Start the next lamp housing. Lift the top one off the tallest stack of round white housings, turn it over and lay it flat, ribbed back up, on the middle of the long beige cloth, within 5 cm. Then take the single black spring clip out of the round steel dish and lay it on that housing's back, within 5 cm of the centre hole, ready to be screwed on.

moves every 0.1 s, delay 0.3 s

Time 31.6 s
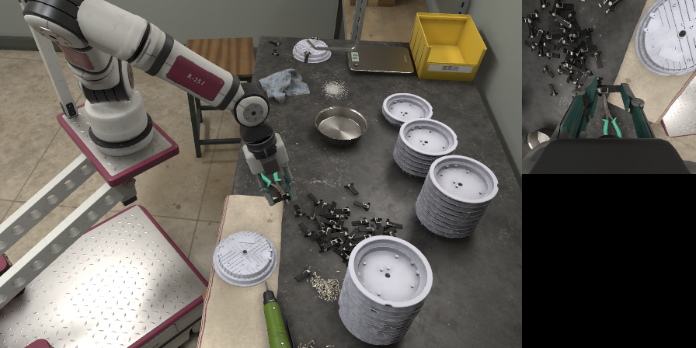C546 R509693414527596491406524474039e420584415

R477513468503501513500
R483513477502500510500
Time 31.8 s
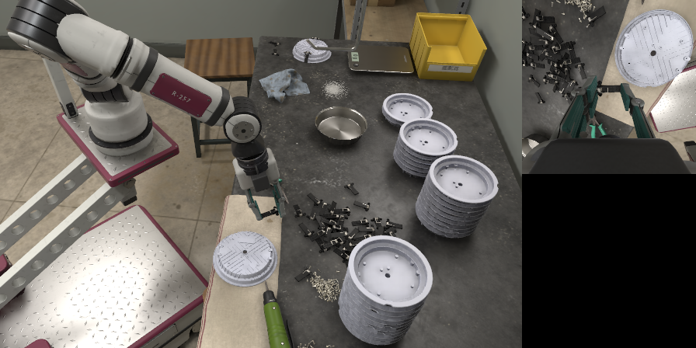C546 R502695404520598494405518474039e415588410

R490511486501500506500
R495509494501500503500
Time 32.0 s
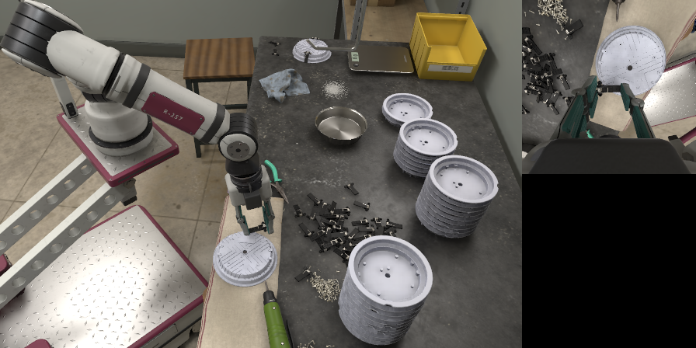C546 R496697395510599497404509475039e414593406

R499505499
R500502500
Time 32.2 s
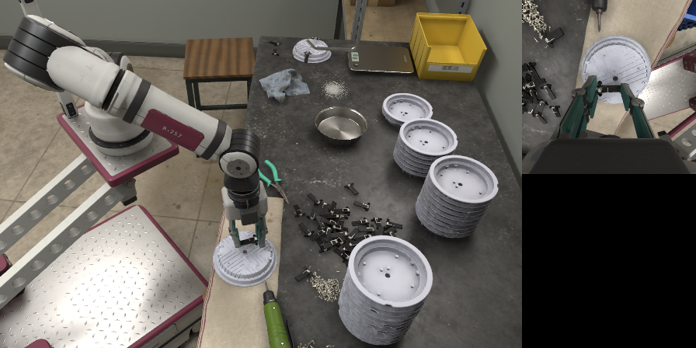C546 R493700391504600499403504476039e415597403

R499500500
hold
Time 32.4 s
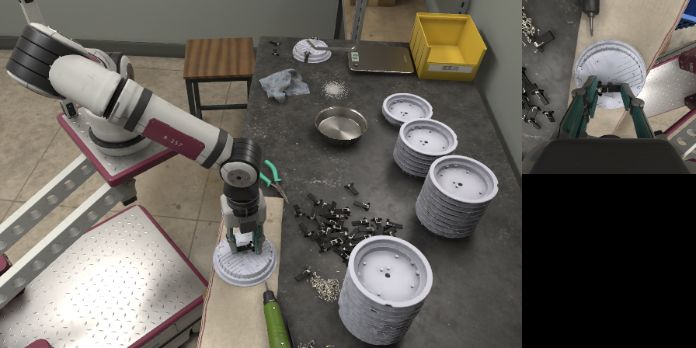C546 R491703388500600500403500476039e415599401

hold
hold
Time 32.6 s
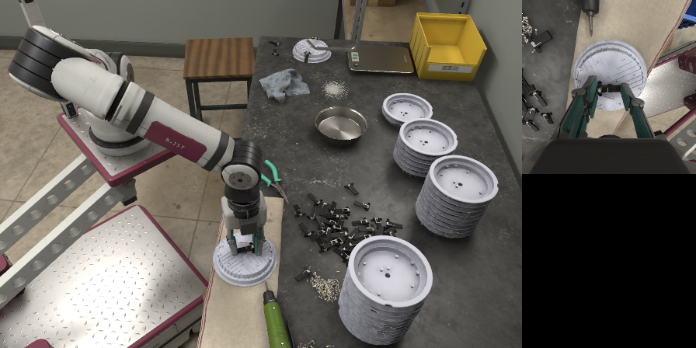C546 R491704388500600500403500475039e416599401

R499498500500500500517
hold
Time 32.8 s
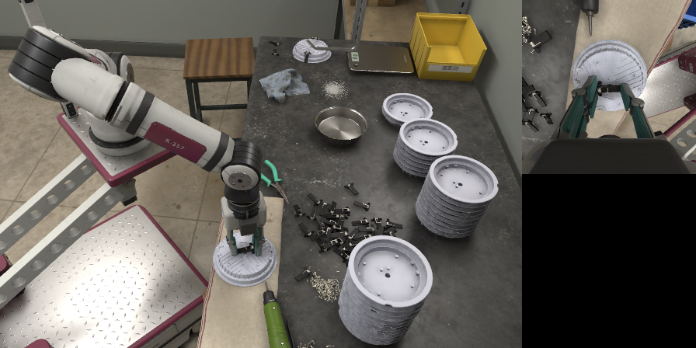C546 R491704388500600500403500475039e416599401

hold
hold
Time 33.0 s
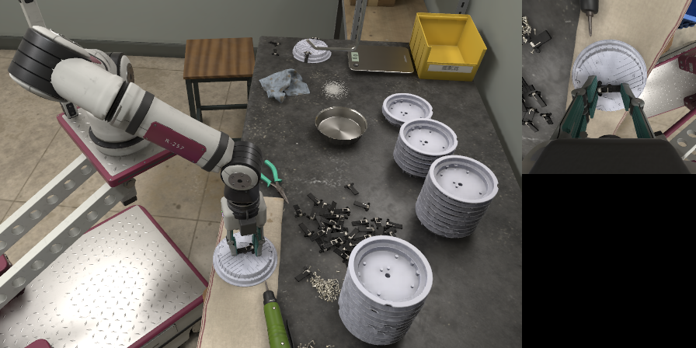C546 R491704388500600500403500475039e416599401

R500496500
R500492501
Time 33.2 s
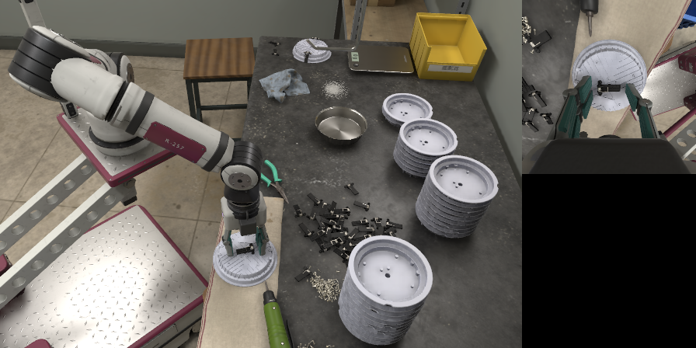C546 R491704388500600500403500475056e416599401

R499484501498500499500
R498475501497500497500
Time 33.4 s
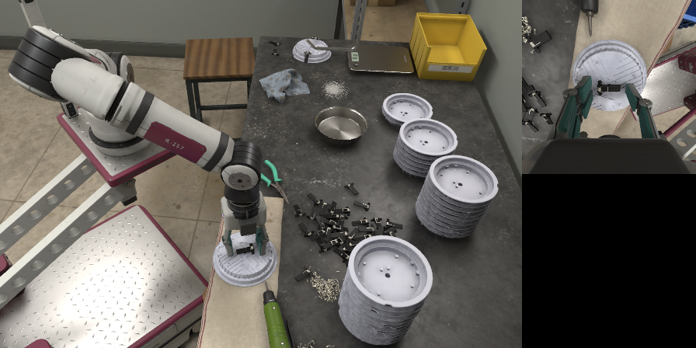C546 R491704388500600500403500475056e416599401

R499468501494500494540
R498466501491500491540
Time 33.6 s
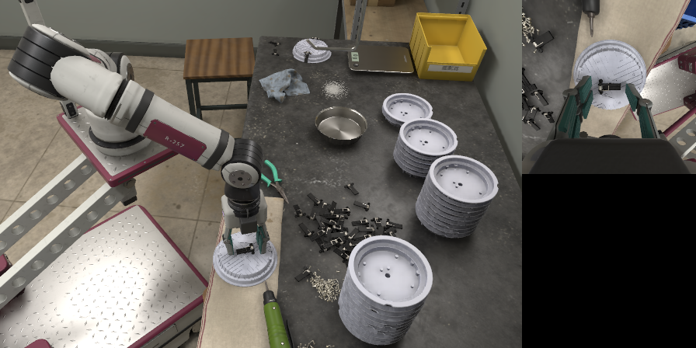C546 R491702388500600500403500475056e416599402

R498465501488500489540
R498464501487500487540
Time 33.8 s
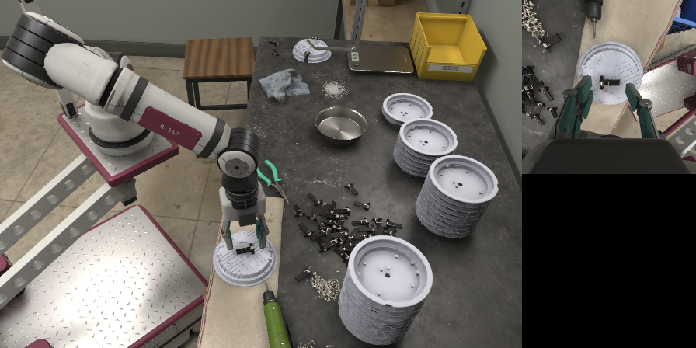C546 R491696388503600497403502476056e414595404

R498465502488500487500
R498465501488500488500
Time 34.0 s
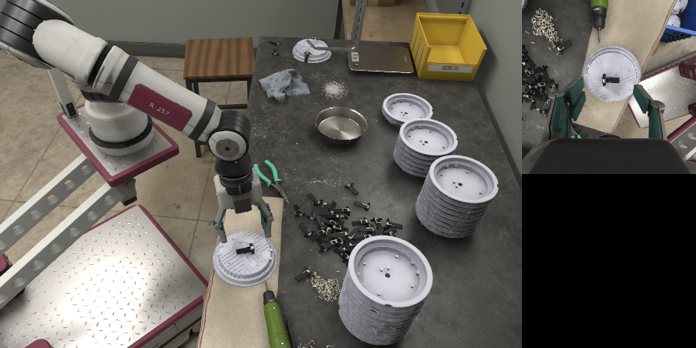C546 R491689389510599489403507475092e410589409

R498472501490500490500e488478535
R499480501492500493500e493485526
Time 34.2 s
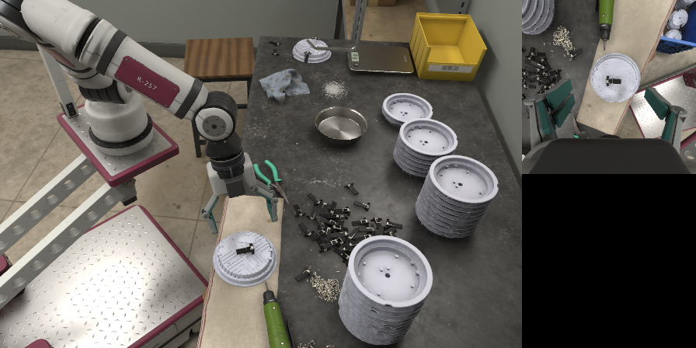C546 R491684389517597481404512474111e405581417

R499488500495500496500e497491516
Re499496507
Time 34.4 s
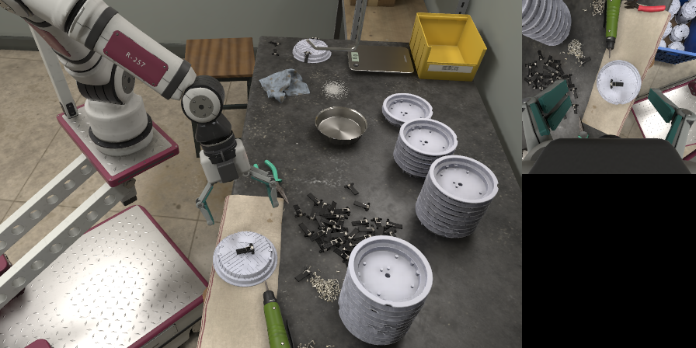C546 R490675389527592471406520473120e402575426

R499498500
hold
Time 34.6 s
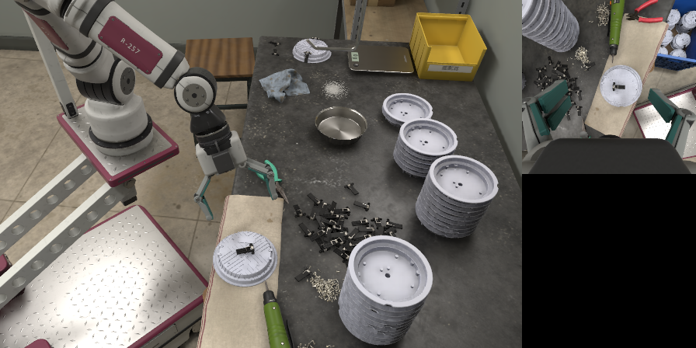C546 R490672389531589466407522472120e400571432

R499498500
hold
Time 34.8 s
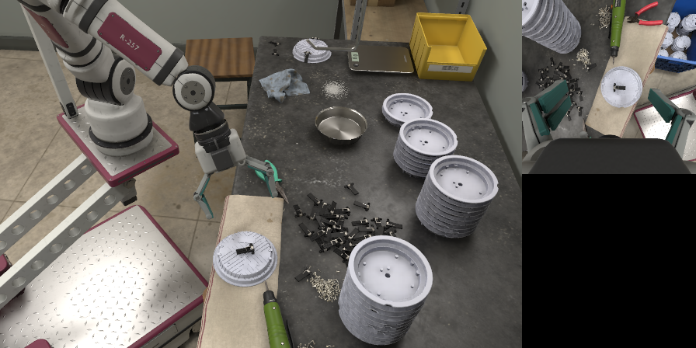C546 R490671389532588465407523472120e400570434

hold
hold
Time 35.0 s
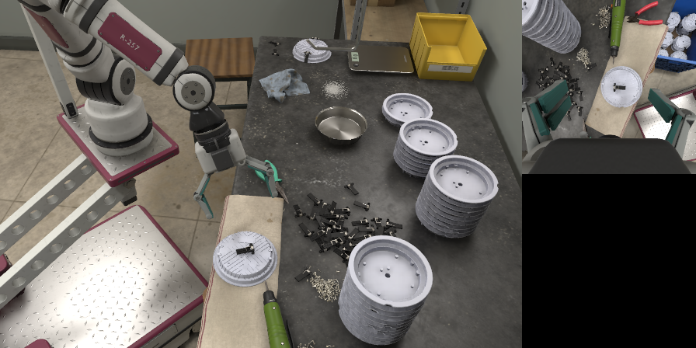C546 R490671389532588465407523472120e400570434

hold
hold
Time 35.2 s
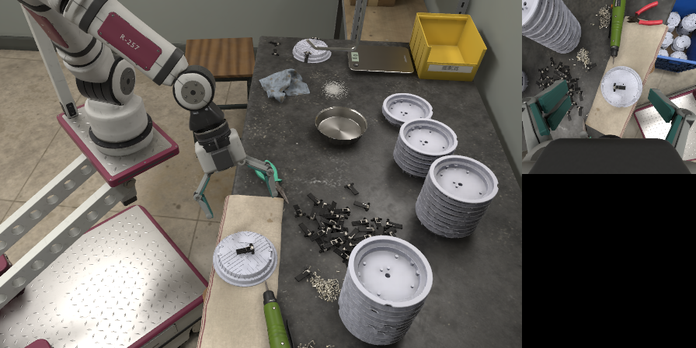C546 R490671389532588466407523472120e400570434

hold
hold
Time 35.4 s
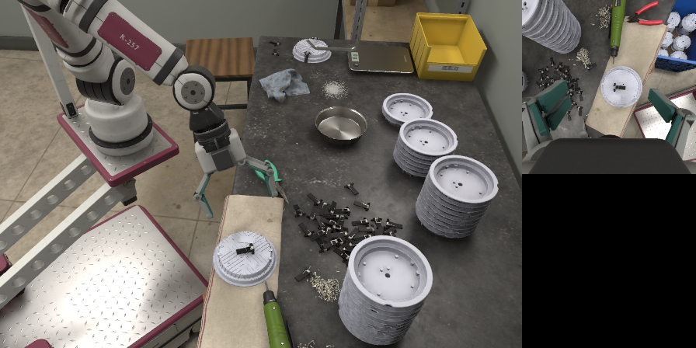C546 R490671389532588466407523472120e400570434

done
